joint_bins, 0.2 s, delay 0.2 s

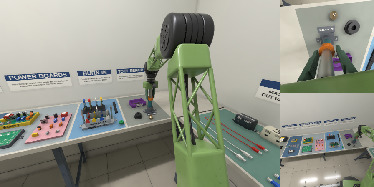R joints 3 24 92 0 64 158, 817 -39 881, 0 0 -100, -33 95 0, 51. Torso joints 288. Base. Head -10 22. Camera 31 179 1248, 91 -16 -37, -17 -99 0

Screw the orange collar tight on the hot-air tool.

128 128 128 128 128 65 124 128 128 128 128 128 128
